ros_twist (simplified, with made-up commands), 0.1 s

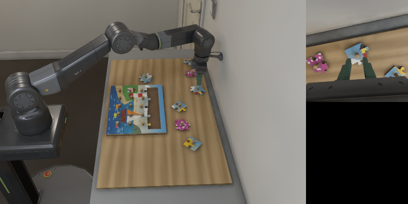R 803 214 76, 0 0 -100, -12 -99 0, 27. Base. Camera 521 -913 975, 4 74 -67, 100 -6 -1

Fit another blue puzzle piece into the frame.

twist: {linear: {x: 0.002, y: -0.001, z: -0.106}, angular: {x: 0.00, y: 0.00, z: 0.00}}
gripper: {position: 0.027}
cmd_vel: {linear: {x: 0.000, y: 0.000}, angular: {z: 0.00}}
